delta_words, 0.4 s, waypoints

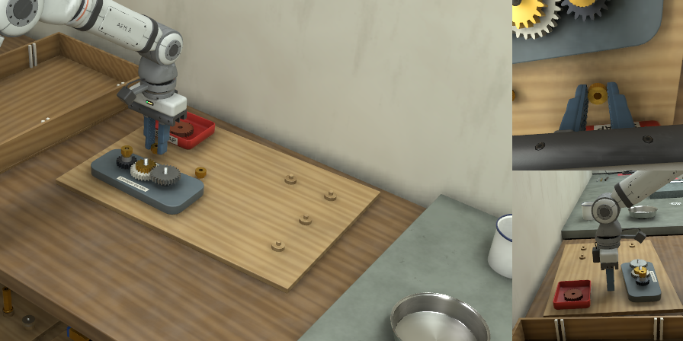R -123 908 1472, 0 100 0, -84 0 54, 21. Base. Camera 948, 5 54 84, 100 -9 0

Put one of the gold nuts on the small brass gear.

R left 4 up 50 near 45 ccw 43 close 11 B500500500
